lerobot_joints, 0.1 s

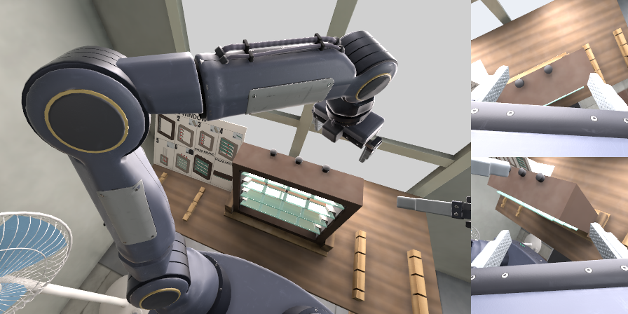R joints 88 58 132 111 -38 81 -164, 346 -231 446, 29 66 -69, 51 -72 -48, 110. L joints -47 22 1 86 -23 64 23, 432 -65 475, 38 -21 -90, -50 -87 0, 110. Torso joints 571. Base. Camera 42 28 819, 57 24 -78, 39 -92 0
{"right_j1.pos": 88.2, "right_j2.pos": 58.5, "right_j3.pos": 132.1, "right_j4.pos": 111.0, "right_j5.pos": -38.2, "right_j6.pos": 81.5, "right_j7.pos": -163.8, "right_grip.pos": 100, "left_j1.pos": -46.7, "left_j2.pos": 21.8, "left_j3.pos": 1.1, "left_j4.pos": 85.5, "left_j5.pos": -23.5, "left_j6.pos": 64.0, "left_j7.pos": 22.6, "left_grip.pos": 100, "t1.pos": 571.0, "forward.pos": 0.0, "left.pos": 0.0, "turn_left.pos": 0.0}

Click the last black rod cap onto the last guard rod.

{"done": true}
